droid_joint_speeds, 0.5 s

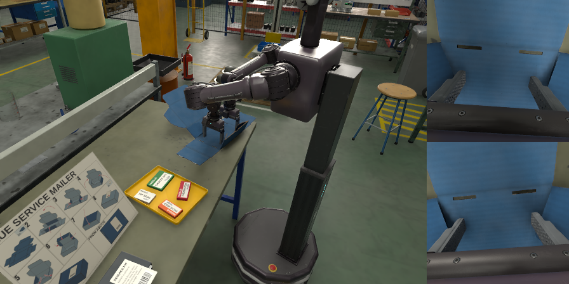R joints 74 21 -103 88 -70 -14 66, 437 -60 877, 0 0 -100, -100 -1 0, 103. L joints 72 27 -101 91 -71 -16 64, 435 91 875, 0 0 -100, 100 2 0, 99. Torso joints 839. Base. Camera -308 1118 1742, 48 -66 -58, -80 -60 3

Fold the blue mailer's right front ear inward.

[0.15, 0.40, 0.00, 0.33, -0.04, 0.06, -0.07, 0.17, 0.00, 0.00, 0.00, 0.00, 0.00, 0.00, 0.00, 0.10, 0.001, 0.000, 0.000, 0.000]
